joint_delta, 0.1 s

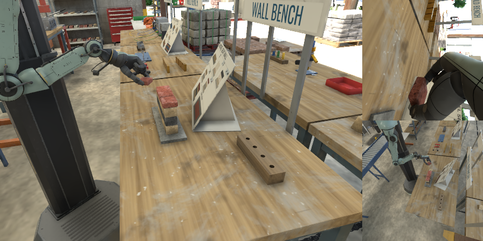R joints -78 -24 133 -11 -52 -50, 220 376 989, 69 29 -66, -39 92 0, 33, tips 20 20 149, 20 90 150, 8 54 76, -13 51 68. Torso joints 753. Base. Camera 1064 -307 1359, -59 65 -49, 75 66 -4

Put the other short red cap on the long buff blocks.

R475529507386434616485t501523496i503476495m500499501r500499500 B500500500
